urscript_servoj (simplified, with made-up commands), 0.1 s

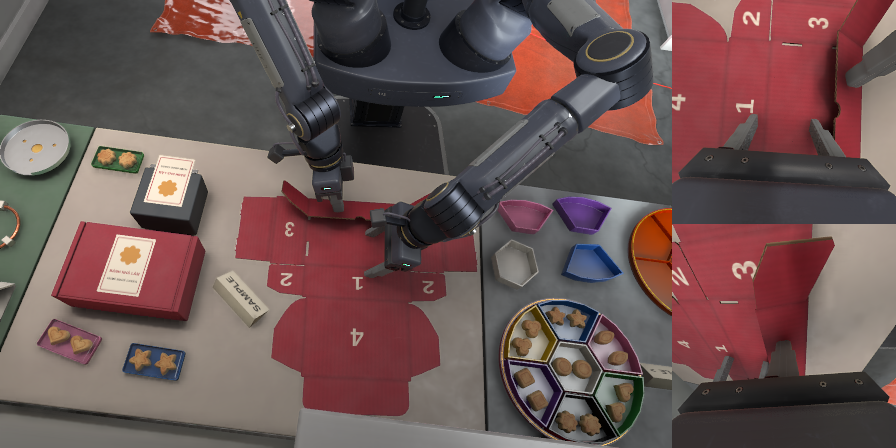R joints 27 37 26 117 -55 22 -49, 456 -183 34, 25 25 -93, -97 6 -25, 0. L joints -5 74 33 66 -36 49 -54, 550 -117 18, -3 -43 -90, -100 7 0, 75. Torso joints 383. Base. Camera 860 -251 811, -42 7 -90, 2 100 7
right: servoj([0.4709, 0.6421, 0.4512, 2.0380, -0.9598, 0.3905, -0.8490])
right: rq_move(255)
left: servoj([-0.0873, 1.2955, 0.5771, 1.1505, -0.6205, 0.8538, -0.9364])
left: rq_move(82)
set_torso([0.383])
set_base([0.000, 0.000, 0.0000])

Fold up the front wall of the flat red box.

right: servoj([0.4671, 0.6604, 0.4386, 2.0266, -0.9683, 0.3889, -0.8457])
right: rq_move(252)
left: servoj([-0.0893, 1.3110, 0.5682, 1.1562, -0.6281, 0.8415, -0.9368])
left: rq_move(81)
set_torso([0.382])
